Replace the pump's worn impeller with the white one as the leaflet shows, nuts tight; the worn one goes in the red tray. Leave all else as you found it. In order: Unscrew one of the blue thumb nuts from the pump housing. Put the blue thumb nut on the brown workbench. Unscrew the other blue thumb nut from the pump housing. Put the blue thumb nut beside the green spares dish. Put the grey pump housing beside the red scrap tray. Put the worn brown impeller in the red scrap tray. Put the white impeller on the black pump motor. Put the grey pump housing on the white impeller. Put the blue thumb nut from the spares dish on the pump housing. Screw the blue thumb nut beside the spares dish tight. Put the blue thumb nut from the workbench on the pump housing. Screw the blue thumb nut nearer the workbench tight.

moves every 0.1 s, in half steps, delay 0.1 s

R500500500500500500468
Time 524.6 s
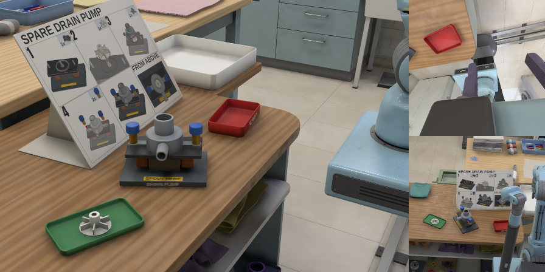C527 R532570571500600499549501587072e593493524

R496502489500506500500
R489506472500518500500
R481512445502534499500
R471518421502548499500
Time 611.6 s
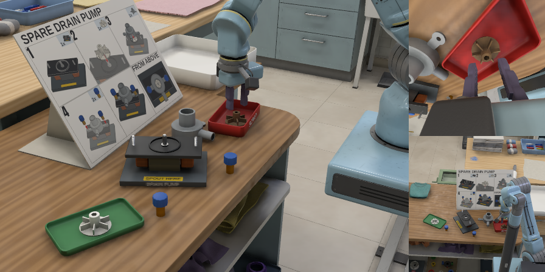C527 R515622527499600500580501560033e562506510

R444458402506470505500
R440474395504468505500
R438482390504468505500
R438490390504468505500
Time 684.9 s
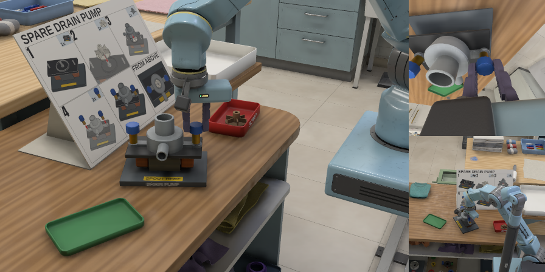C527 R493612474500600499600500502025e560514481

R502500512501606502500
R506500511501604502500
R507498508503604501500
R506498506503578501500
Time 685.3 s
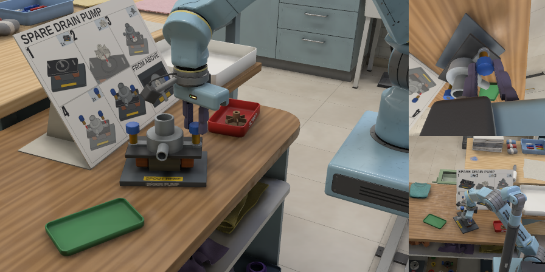C527 R494612476501600499571499430025e562516474

R503498503503534501500
hold
R500498500503500501500
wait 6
R500496500503500501512
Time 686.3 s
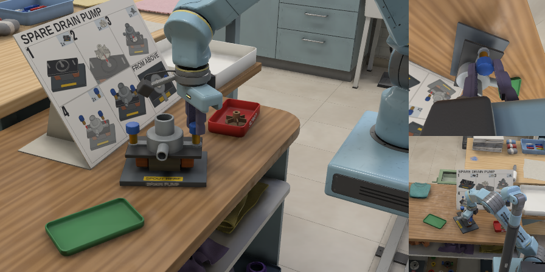C527 R494612477501600500551499414025e563517470

hold
hold
hold
R499502498500490500500
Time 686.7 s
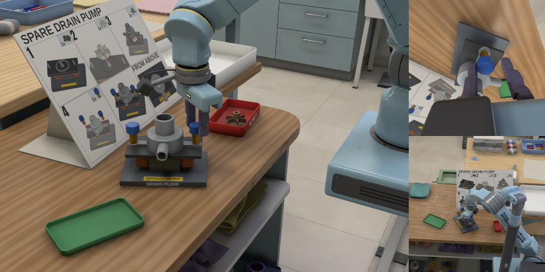C527 R494611477500600500551500414037e563517470

R493502498500450500500
R486502496500410500500
R487500493499392498500
R492498488499390498500
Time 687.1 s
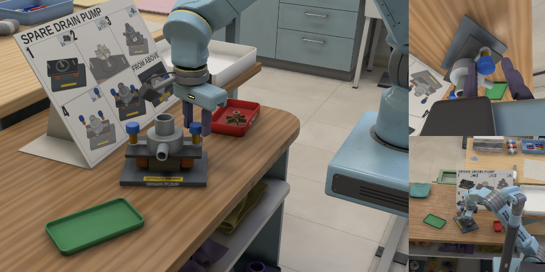C527 R493612476500600500578501438037e561516474

R497500484500392500500
R499500484500390500500
R502500487501392497500
R506500486501392497500
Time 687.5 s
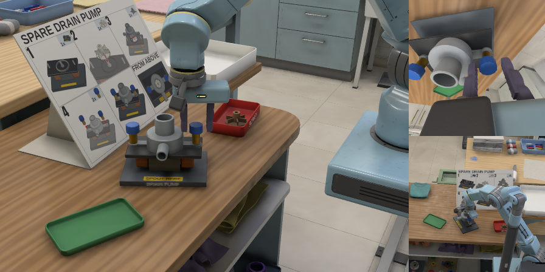C527 R492611473499600500599501517037e559514482

R508500487500394500500
R512500490500392500500
R514500491499392498500
R515500493499392498500
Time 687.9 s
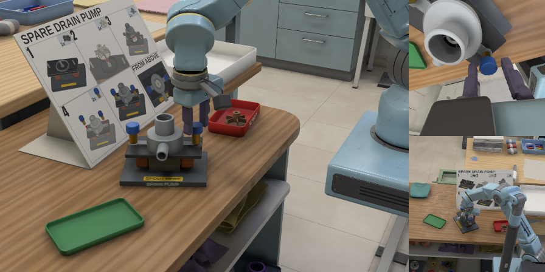C527 R494611471499600500554501584037e558513489

R516500499500390500500
R515500501500392500500
R516500503502392499500
R515500508500392500500
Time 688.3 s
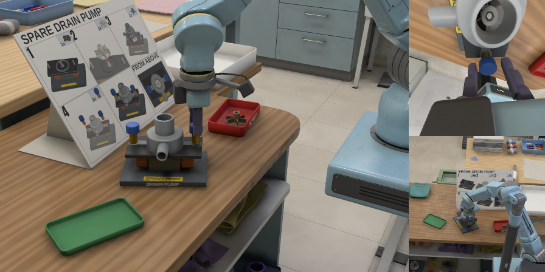C527 R497611470500600499474501597037e557511496

R512498511500392500500e499496530
R509498514500392500500
R507500515500392500500
R505500517500392500500
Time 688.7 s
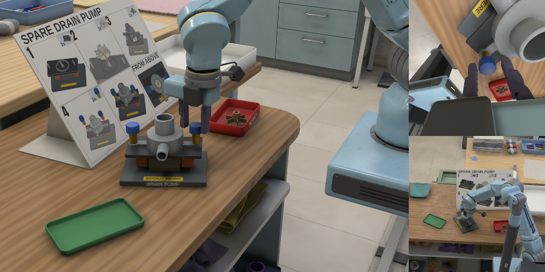C527 R499611472500600500416500555037e556510504

R501500516500390500500
R497500516500392500500
R494500514502392499500
R493500511502398499500
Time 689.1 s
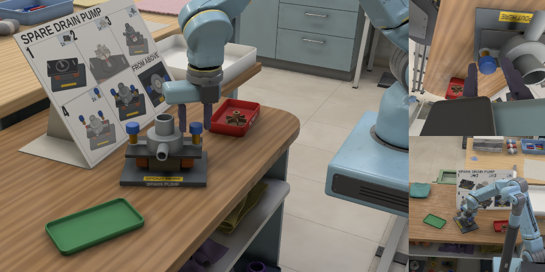C527 R500611476500600500406500465037e554511513

R489500506499418498500
R490500503499444498463
R494502500500470500500
hold
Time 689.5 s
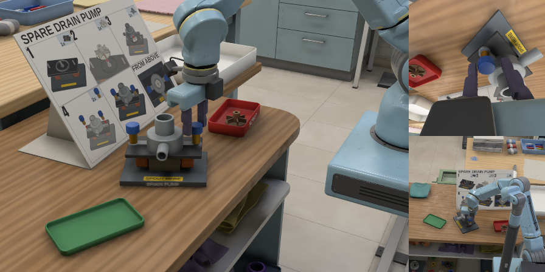C527 R498611478501600501445501417035e551514518

hold
hold
hold
R503500501500510500500
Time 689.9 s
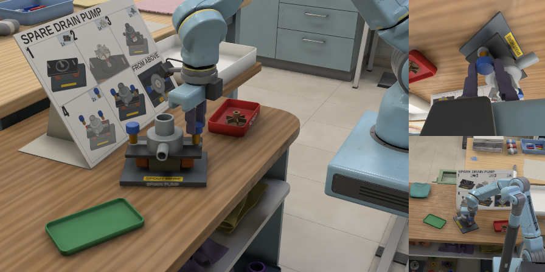C527 R498611478500600501448501414025e551514518

R505500496500550500500
R508500493500588500500
R507500489500604500500
R505500488500606500500
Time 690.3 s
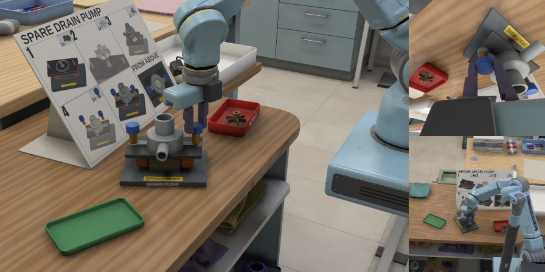C527 R498611477500600501429501430025e552513515

R503500489498606501500
R500500487498606501500
R498500488501604502500
R494500489501602502500
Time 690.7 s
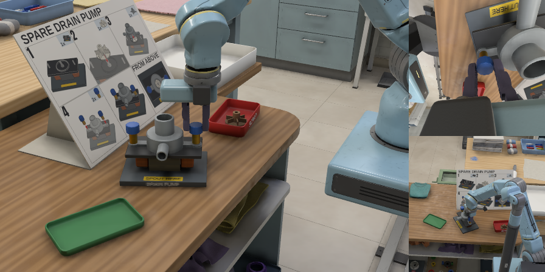C527 R499611474501600500401501514025e555511508

R493500490501604502500
R491500490501606502500
R489500493501604502500
R488500495501604502500
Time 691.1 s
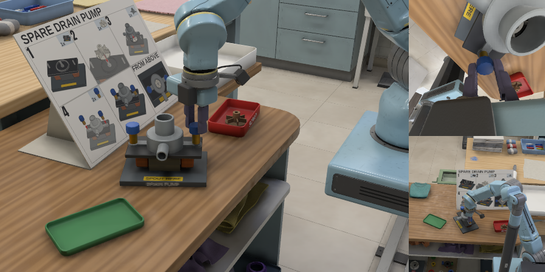C527 R498611472501600499440501580025e556511500

R487500498501604502500
R487500500501606502500
R486500502501606502500
R487500504501604502500
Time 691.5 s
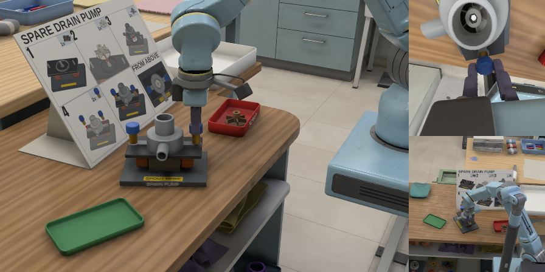C527 R496611471500600499516501599025e557512493

R489500506503602501500
R490500507503604501500
R493500511501604502500
R493500511501606502500e510508459
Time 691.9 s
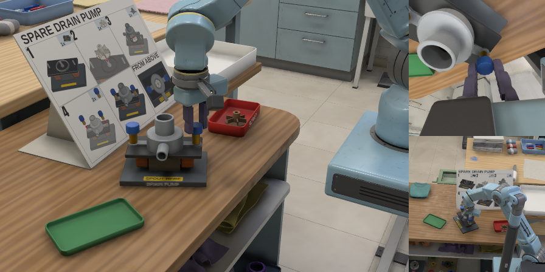C527 R494611472500600499581500558025e558513486

R497500511501606502500
R499500511501604502500
R502500512501604502500
R504500511501604502500
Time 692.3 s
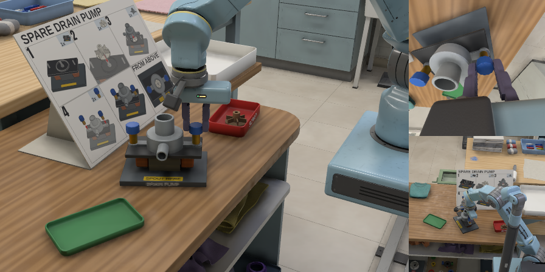C527 R493612475500600499598500482025e560515478

R507500508501604502500
R507500508503594503500
R506500505503556501500
R501500502503518501500
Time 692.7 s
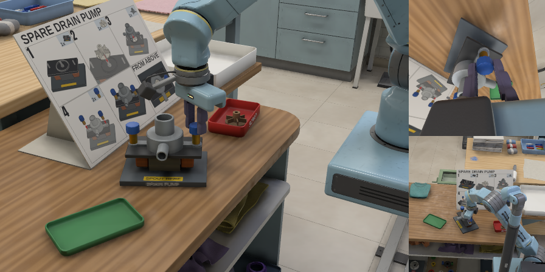C527 R494612477501600499558499418025e563517471

R500500500
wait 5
R500502500
hold
hold
R500502500503500501512
hold
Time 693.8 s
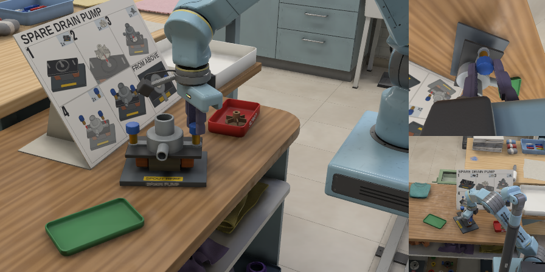C527 R494612477501600499551499414025e563517470

hold
hold
R499500498500490500500
R493500498500448500500
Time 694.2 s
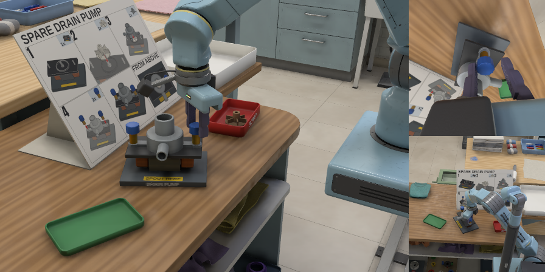C527 R494612477500600501551500414037e563517470

R486500496500408500500
R487500493499396498500
R490500488499390498500
R495500485500392500500
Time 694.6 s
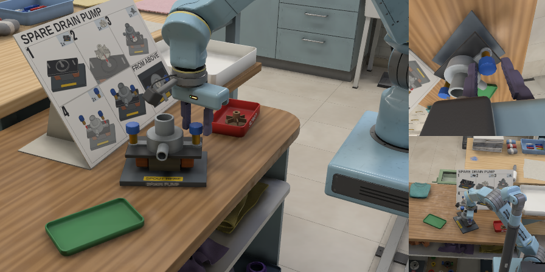C527 R492612476500600500590500456037e560516476

R499500484500394500500
R503500484500392500500
R506500486501392497500
R508500487501392497500
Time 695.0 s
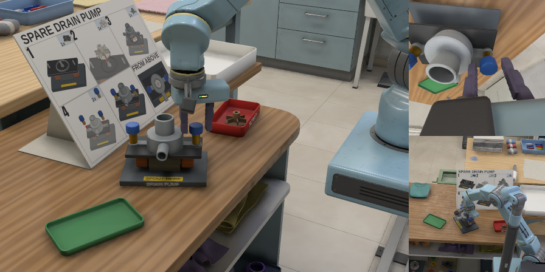C527 R492612473499600500593501536037e558514483

R512500490500394500500
R515500493500390500500
R515498495499390498500
R514500498499394498500
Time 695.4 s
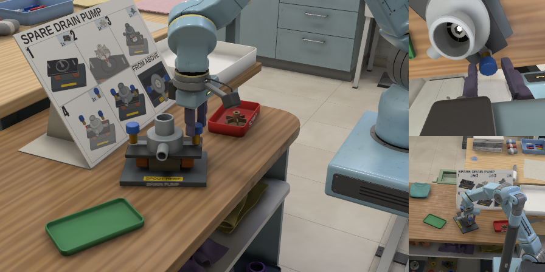C527 R495612471500600500535501594037e557512491

R515500501500392500500
R516500505500390500500
R515500508500390500500
R512500511500390500500
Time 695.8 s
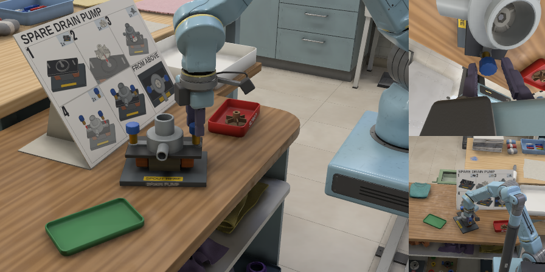C527 R498612471500600499455501589037e556511498

R510500512500392500500
R507500515500392500500
R505500515500392500500
R501500516500392500500e493504532
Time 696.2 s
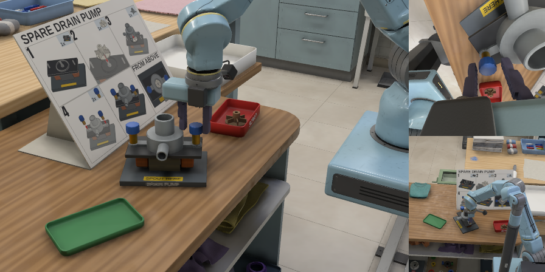C527 R500612474500600500403500526037e555511507

R497500516500392500500
R494500514500392500500
R492500513500398500500
R489500506500418500500
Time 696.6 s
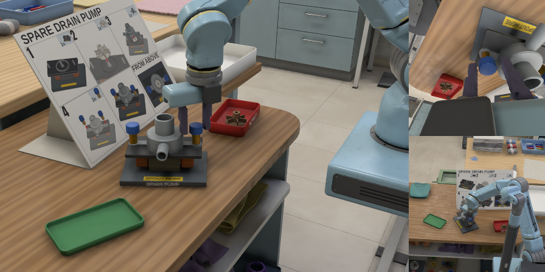C527 R500612477500600500410500456037e553512514

R492500501500442500463
R496500499500472500500
R498500501500492500500
hold
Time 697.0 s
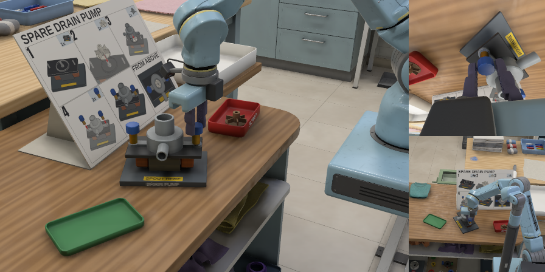C527 R498612478500600500448500415027e551514519

hold
hold
R503500501500512500500
R505500496500552500500
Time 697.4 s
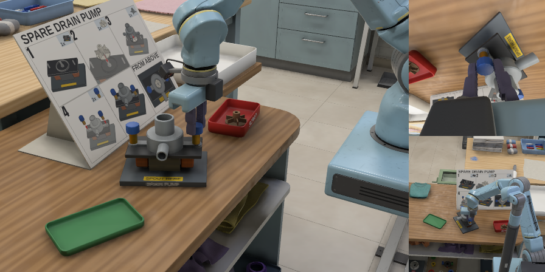C527 R498612478500600500449500414025e551514519

R506500492500590500500
R505500490500604500500
R505500488500608500500
R503500489500606500500
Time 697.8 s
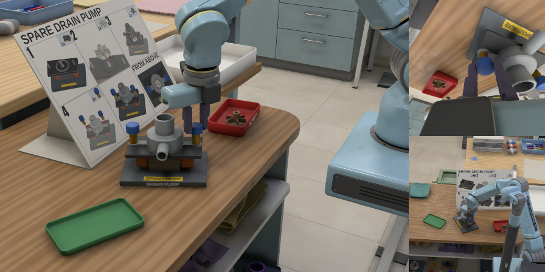C527 R499612476500600500410500456025e553513513

R500500487500608500500
R496500489500606500500
R494500489500606500500
R493500490500608500500
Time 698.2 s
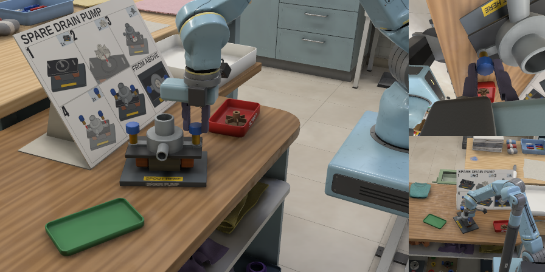C527 R499612474501600500406501535025e555511505

R491500490500606500500
R489500493501606502500
R488500495501608502500
R487500498501608502500
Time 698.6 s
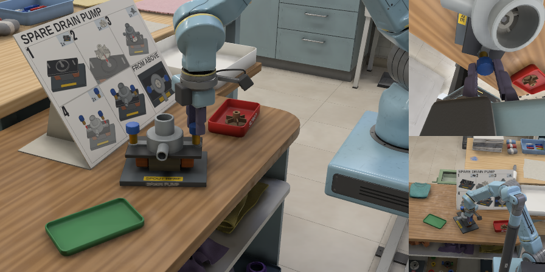C527 R497612472501600500461501592025e556511498

R487500500501608502500
R488500502501608502500
R489500504501606502500
R490500507501606502500
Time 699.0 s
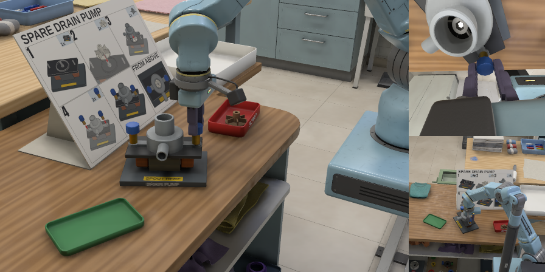C527 R495612472501600499542500591025e557512491

R492500509501606502500
R493500511501606502500
R495500510501606504500
R497500511503606503500
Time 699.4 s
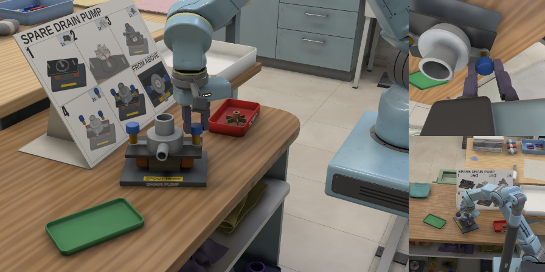C527 R493612473500600499595500532025e559514484

R499500511501600502500
R501500508501578502500
R502500506501556502500
R501500504501548502500
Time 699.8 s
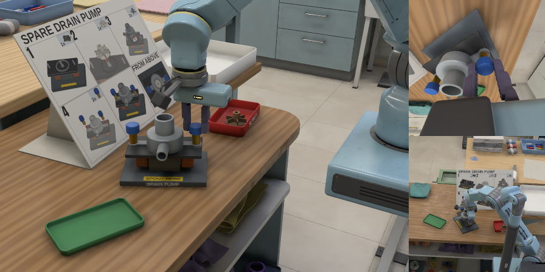C527 R493612475501600500592499462025e560515477

R501500504501546504500
R501500504501546504500
R503500503501548502500
R503500503501548502500
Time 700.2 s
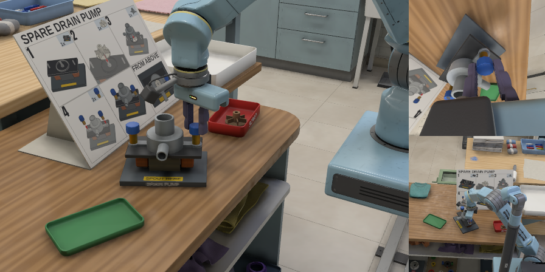C527 R494612476500600500574500432025e562516474

R503500503501544502500
R503500501501528502500
hold
hold
